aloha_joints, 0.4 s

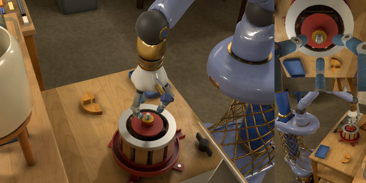R joints -14 35 6 83 -4 63 52, 557 162 223, -1 0 -100, 86 -51 -1, 49, tips 0 -33 147, 28 16 147, -28 16 146. Torso joints 517. Base. Camera 851 703 843, -32 -66 -68, -91 41 3
[-0.242, 0.608, 0.110, 1.450, -0.072, 1.097, 0.903, 0.35, 0.000, -0.033, 0.147, 0.028, 0.016, 0.147, -0.028, 0.016, 0.146, 0.517, 0.000, 0.000, 0.000]

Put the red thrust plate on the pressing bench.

[-0.240, 0.606, 0.111, 1.469, -0.069, 1.073, 0.902, 0.35, 0.000, -0.033, 0.146, 0.028, 0.017, 0.147, -0.029, 0.017, 0.146, 0.517, 0.000, 0.000, 0.000]
